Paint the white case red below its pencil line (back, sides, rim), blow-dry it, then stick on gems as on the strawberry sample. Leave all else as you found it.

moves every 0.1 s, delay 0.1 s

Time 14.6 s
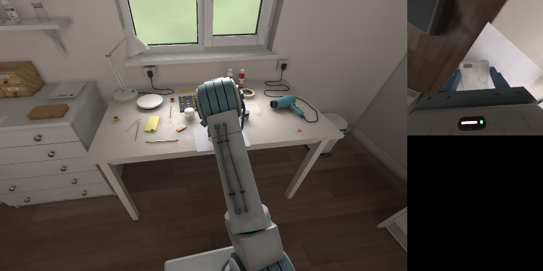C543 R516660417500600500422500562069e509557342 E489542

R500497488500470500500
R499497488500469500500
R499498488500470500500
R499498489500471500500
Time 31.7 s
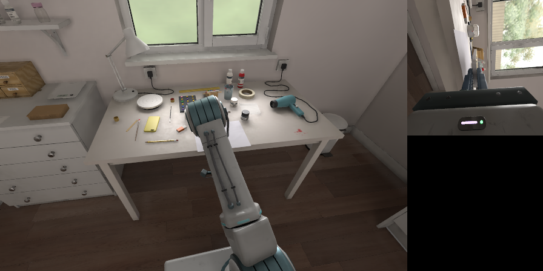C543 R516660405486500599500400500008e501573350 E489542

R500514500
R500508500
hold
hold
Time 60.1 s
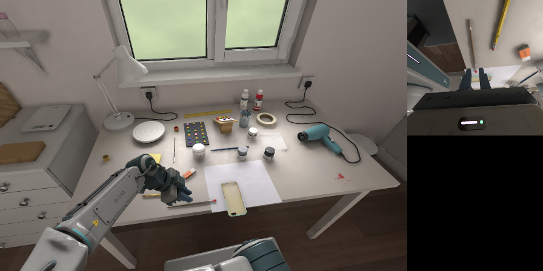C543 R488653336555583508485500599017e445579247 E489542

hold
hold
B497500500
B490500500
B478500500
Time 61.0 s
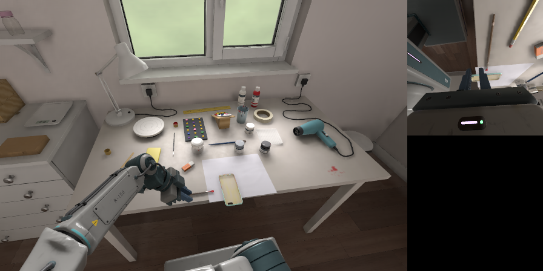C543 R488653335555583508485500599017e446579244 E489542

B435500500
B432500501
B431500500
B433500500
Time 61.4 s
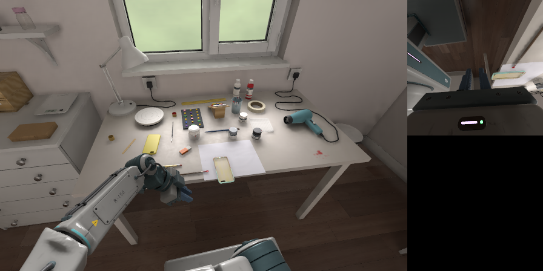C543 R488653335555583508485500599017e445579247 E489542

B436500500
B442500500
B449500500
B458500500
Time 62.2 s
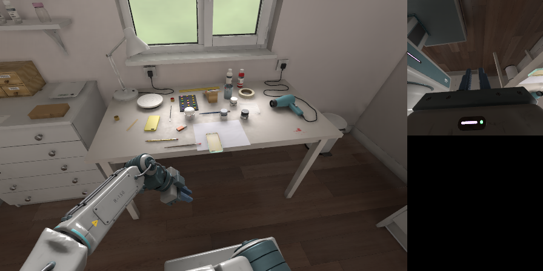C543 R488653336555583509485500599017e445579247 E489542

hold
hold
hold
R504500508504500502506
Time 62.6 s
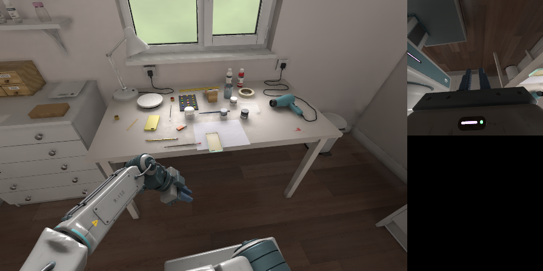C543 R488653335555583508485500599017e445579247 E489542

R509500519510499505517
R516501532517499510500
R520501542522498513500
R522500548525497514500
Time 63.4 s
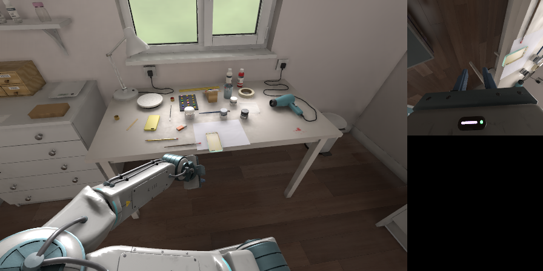C543 R499653360533581548487453588034e452563260 E489542

R503499512506499503500e515479517
R505503512506499503500e530464530
R504504512505498503500
R504499512506499503500e569444549
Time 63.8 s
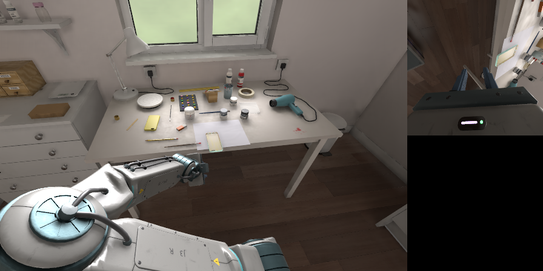C543 R501653366529578556487445583037e460552269 E489542

R505495511506499502500e558461539
R504495514507499503500e540479532
R504499521510497504500e529490535
R506501528514496506500e521498539
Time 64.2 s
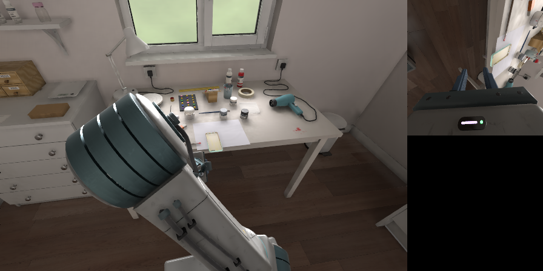C543 R503652371525573563488438577037e482535286 E489542

R507502531515496507500e510506538
R509505533517495507500e500516545
R513510538522493508500e494530560
R517516536525491510500e490548572
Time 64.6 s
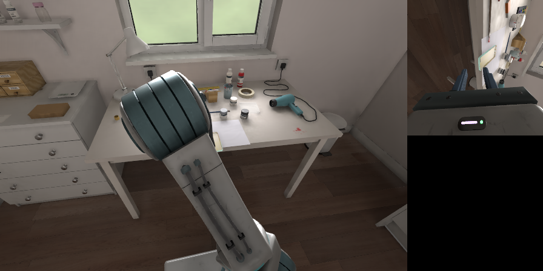C543 R506653384515560579490421561037e487538303 E489542

R519519527526490510500
R519519518527489508500
R518519514527489506500
R514517510524491505500
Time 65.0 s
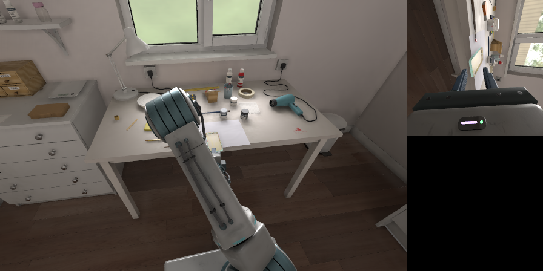C543 R513660396497528596496404528037e483562333 E489542

R510512506519493503500
R505506503512496502500e502539518
hold
R500500500
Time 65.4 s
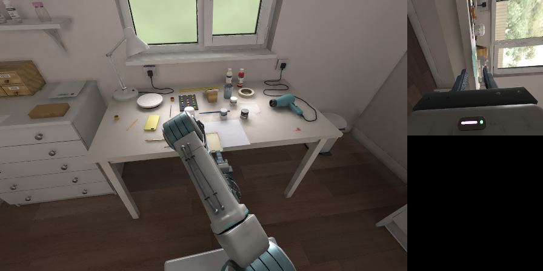C543 R517666398486501599500400501037e485587349 E489542

hold
hold
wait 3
R500500503
R499500507
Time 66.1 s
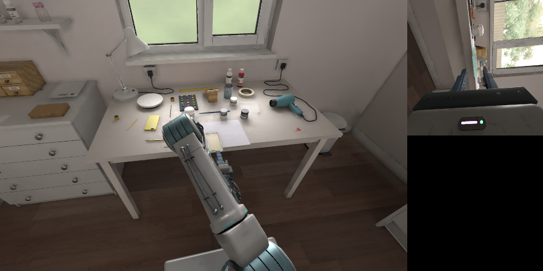C543 R517666399486500599500400500037e484588349 E489542

R499500513
R498500516
R498500516
R498500514
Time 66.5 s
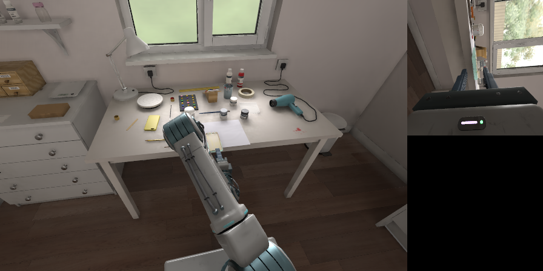C543 R516666403486500599500400500037e485587349 E489542

R499500510
R499500506
hold
R500500501
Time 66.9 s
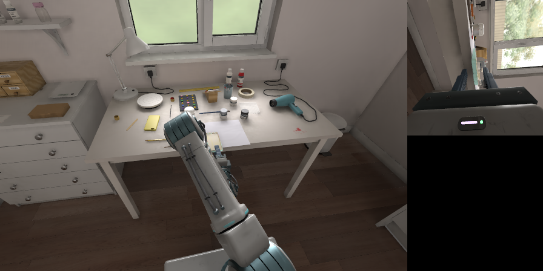C543 R516666408486500599500400500037e486586349 E489542

hold
hold
R500500500500500500496
hold
R500500500500500500496
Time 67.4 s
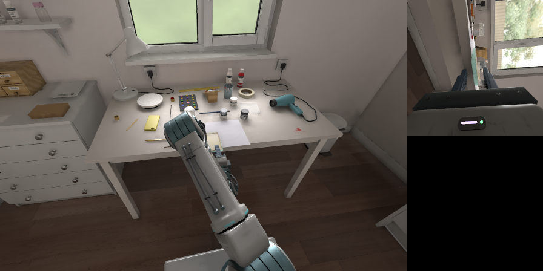C543 R516666408486500599500400500033e486586349 E489542

hold
R500500500500500500496
hold
R500500500500500500496
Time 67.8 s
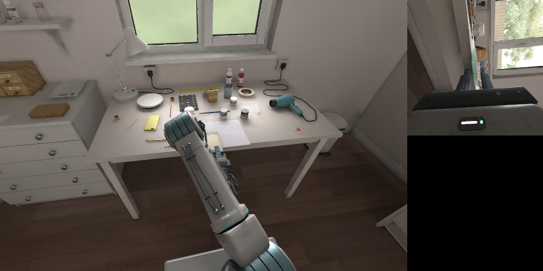C543 R516666408486500599500400500025e486586349 E489542

hold
R500500500500500500496
hold
R500499500500500500496
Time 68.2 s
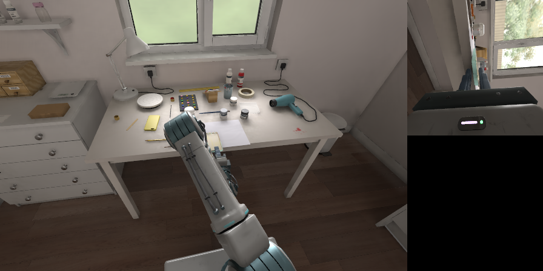C543 R516666408486500599500400500017e486586349 E489542

hold
R500500500500500500497
hold
R500500500500500500497
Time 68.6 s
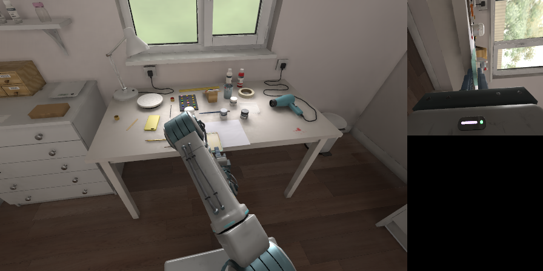C543 R516666408486500599500400500010e486586349 E489542

hold
hold
hold
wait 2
R500494500e496497496
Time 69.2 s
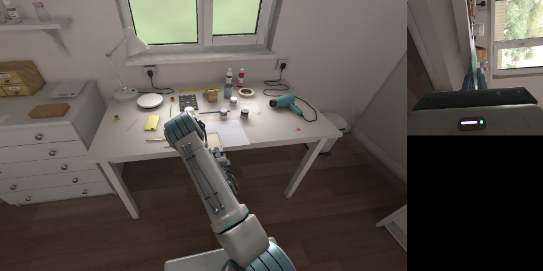C543 R516666408486500599500400500009e486586349 E489542

R500486500e497488493
R500473500e499474488
R500463500
R500462501
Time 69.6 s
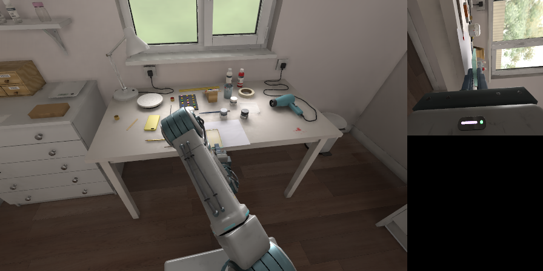C543 R516658408486500599500400500009e485581346 E489542

R500469501501500498500
R500482501502500488500
R500493500504500475500e480505490
R500500500506500462500e468519490
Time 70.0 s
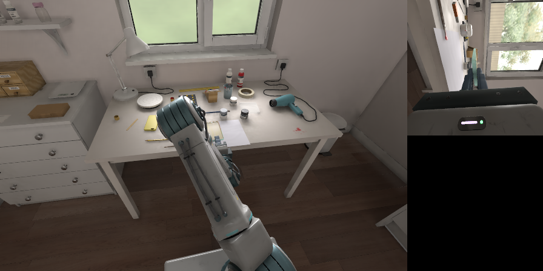C543 R515647408486500599483402498009e483570339 E489542

R500501500507500453500
R500500500507500448500e460531485
R500499500508500446500
R500500500508500445500e459543481
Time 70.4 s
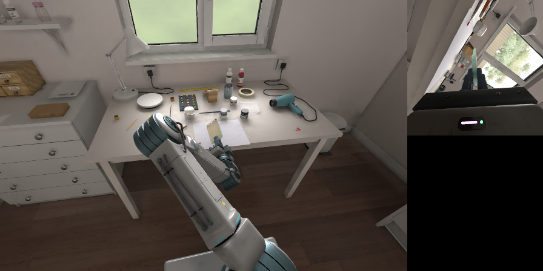C543 R515647408486500599429431490009e471578335 E489542

R501500500508500444500
R500500500508500444500e463552476
R500500500509500445500
R500500500509500445500e474562475
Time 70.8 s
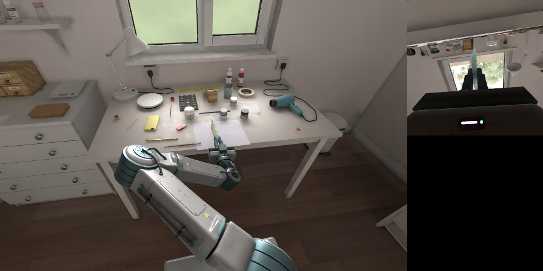C543 R515647409485501599401505485009e455597327 E489542

R501500500508500445500e479566473
R501499499508501444500
R501499499508501445500
R500499500508500448500
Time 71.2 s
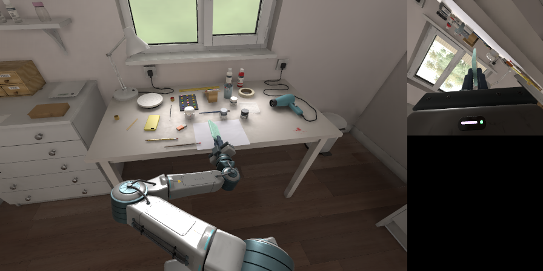C543 R515647408486500599444583492009e446630313 E489542

R500500500507500453500e501533487
R501501500506500463500e500510496
R501502500504500475500e500498501
R500509500502500487500e500495503
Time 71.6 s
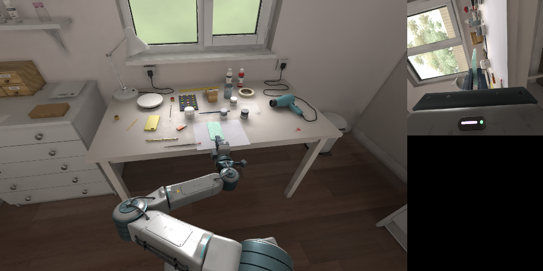C543 R515647408486500599493600499009e446639310 E489542

R500517500e501500502
R500530500e503507502
R501537500e504503507
R500534500e504502507
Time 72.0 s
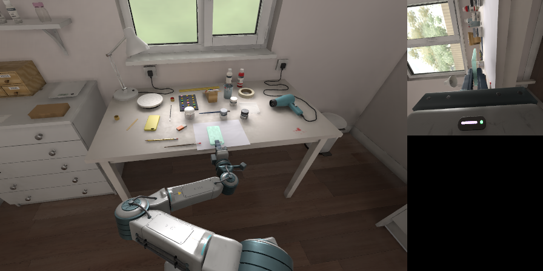C543 R515656408486500599500600500009e447640311 E489542

R500524500
R500515500
R501508500
R500503500
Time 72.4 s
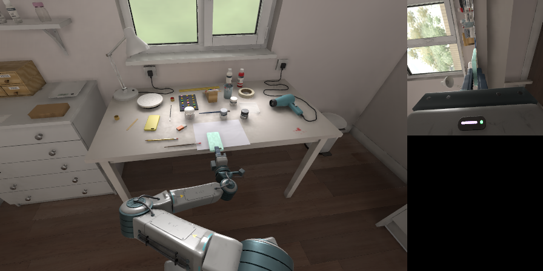C543 R515665409486500599499600500009e448642312 E489542

hold
hold
hold
R500500500499500500513
hold
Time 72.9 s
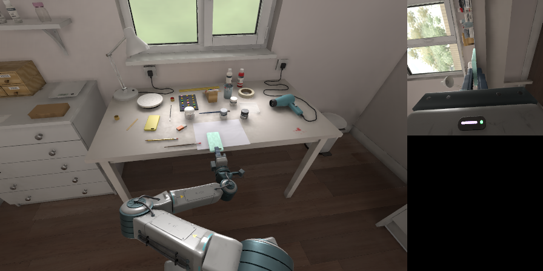C543 R515666408486499599499600501009e448642312 E489542

hold
hold
R500500500500500500512
hold
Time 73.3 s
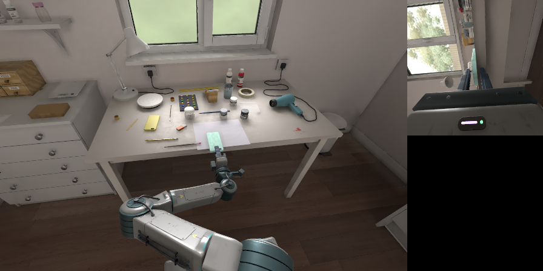C543 R515666408486500599499600500034e448642312 E489542

hold
hold
R501500496
R502500490
R502499485500500500483
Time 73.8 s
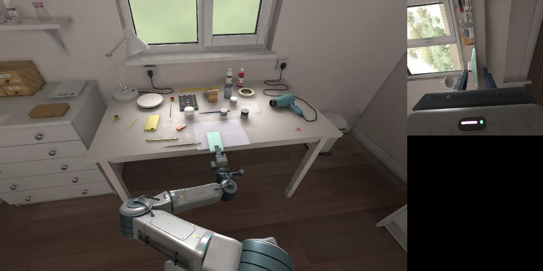C543 R516666407486500599499600500034e448642312 E489542

R502497482
R502497485500500500483
R502497493
R500497500
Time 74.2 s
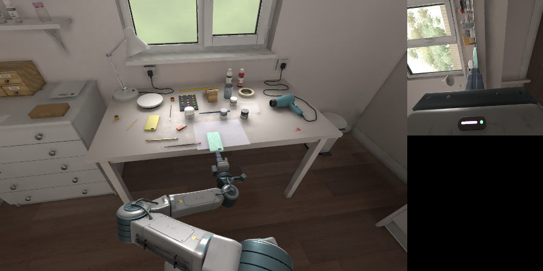C543 R516665401486500599499600500000e447642309 E489542

R500498504
R499500507
R499500512
R498500515
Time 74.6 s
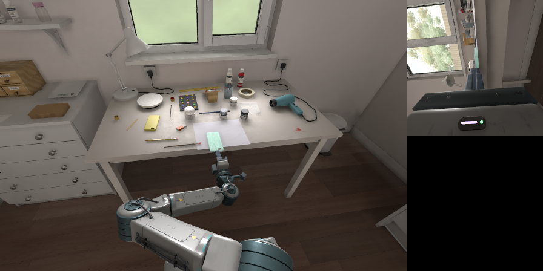C543 R516664404486500599499600500000e447641311 E489542

R498500515
R498500513
R499500509
R500499502
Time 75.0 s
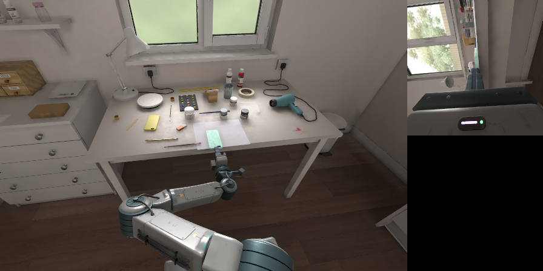C543 R515664409486500599499600500000e448641313 E489542

R501498491
R502497483
R503496481e496504490
R502497485e497505491
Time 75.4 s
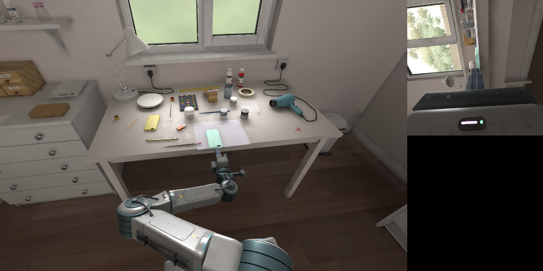C543 R516663405486500599499600500000e447640312 E489542

Re499503496
hold
hold
hold
hold
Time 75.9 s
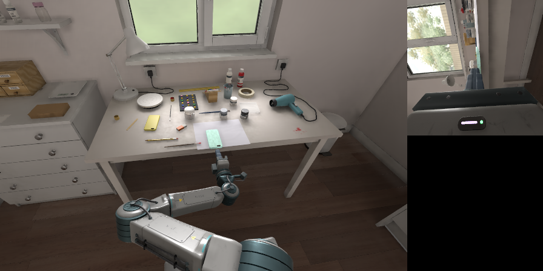C543 R516663402486500599499600500000e447641309 E489542

R500497498498500504510
R499495497494500509514
R498492495489501516500
R497489494486501521509
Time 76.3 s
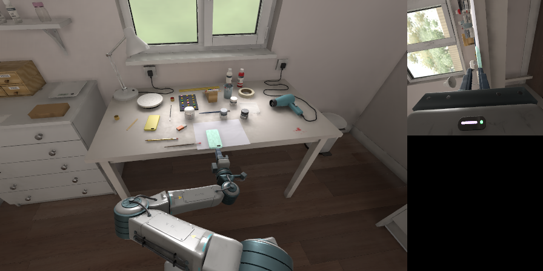C543 R516662401486505599491599494014e446638310 E489542

R497487492484502524500
R497487493484502525503
R496487494484503525500
R495486496484505525500e509437503
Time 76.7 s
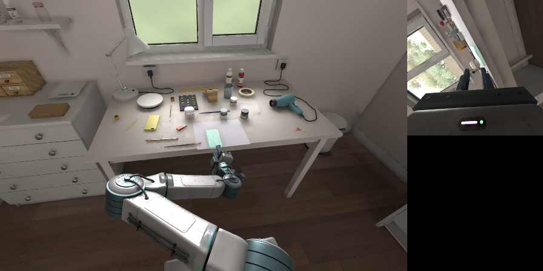C543 R514656398484523596453584472026e447608316 E489542

R494486497484507524500
R494486499485509524500
R494486498485510524500
R494487496485510523500e523436486
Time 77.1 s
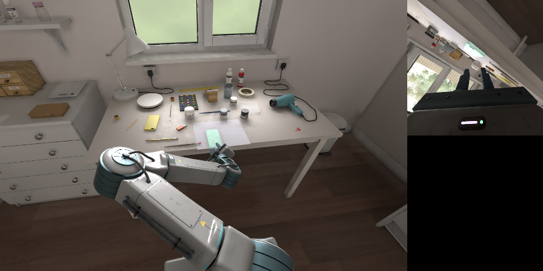C543 R512650397484537592427558464026e451588315 E489542

R493488493485512522500e523441480
R493489490485514521500e526443474
R492490487485516520500
R493491486486516520500
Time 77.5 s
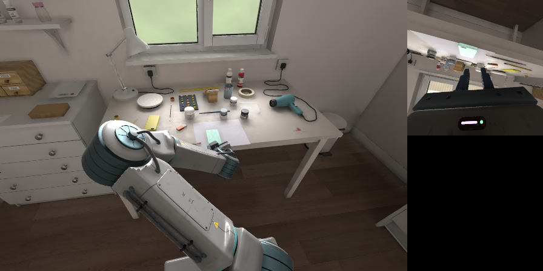C543 R510646394486551585408524471026e461562307 E489542

R493492484486517519500
R494496481486519518500
R493499478486521516500
R493501476486522515500
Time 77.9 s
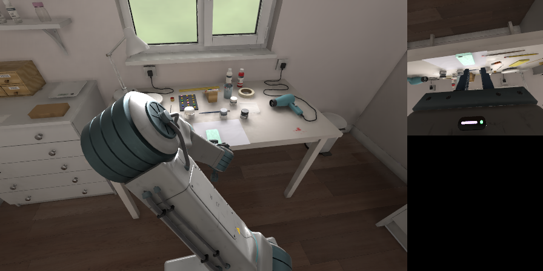C543 R506643386493566575400491499026e481538292 E489542

R494502474487522514500
R495502473487522513500
R496502470487523511500
R498502467487525510500
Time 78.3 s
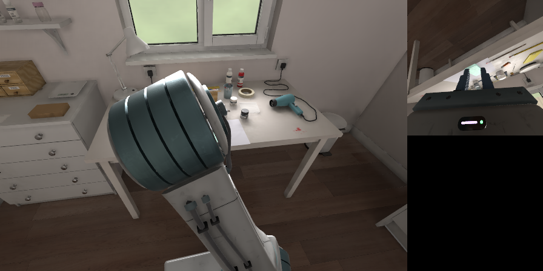C543 R504644374502578562409475533026e495529283 E489542

R499503464486526508500
R500502463486526507500
R500501463487526506500e514494486
R500501463487526505500e511495489
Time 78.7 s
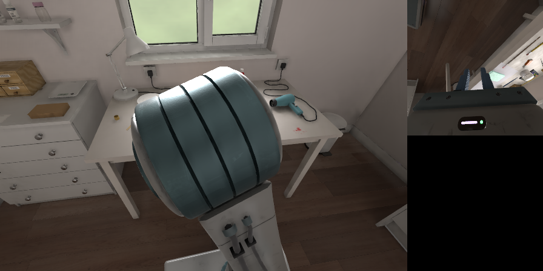C543 R504645361511588546428475565026e500526278 E489542

R500501464487526503500e503498491
R500501465487527501500e497501493
R500501466487527499500e493502495
R500501468488525499500
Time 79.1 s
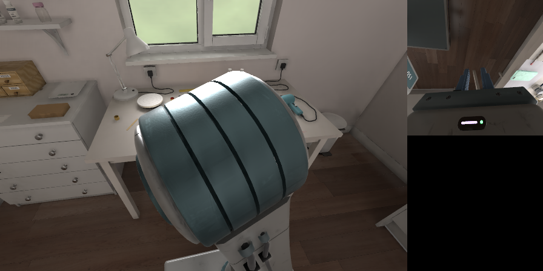C543 R504645346521595522460487591026e502525273 E489542

R500500474490520499500
R500500482493514500500
R500500491496507500500
hold
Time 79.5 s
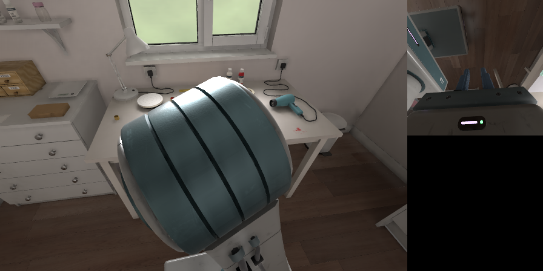C543 R503645336525597504485500599026e500526273 E489542

hold
hold
B503500500
B510500500
B522500500
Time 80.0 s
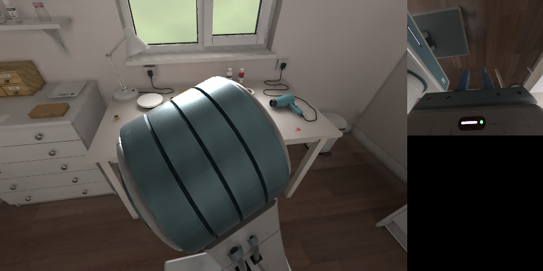C543 R503645336525597504485500599026e500526273 E489542

B533500500
B544500500
B553500501
B560500501
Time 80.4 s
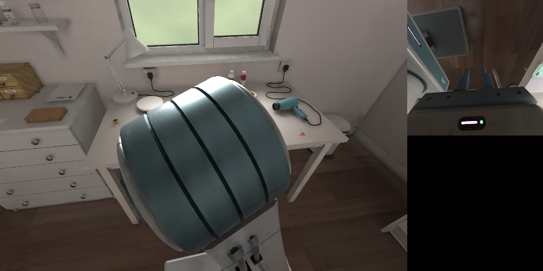C543 R503645336525597504485500599026e499526276 E489542

B565500501
B568500501
B569500501
B568500501
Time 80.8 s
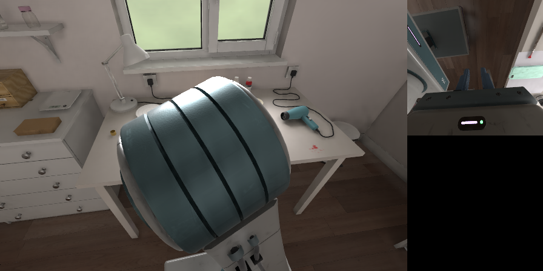C543 R503645336525597504485500599026e499526276 E489542

B565500501
B560500501
B554500501
B545500500
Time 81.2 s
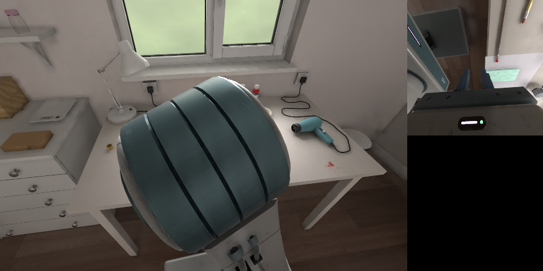C543 R503645336525597503485500599026e500526272 E489542

B535500500
B524500500
B513500500
hold
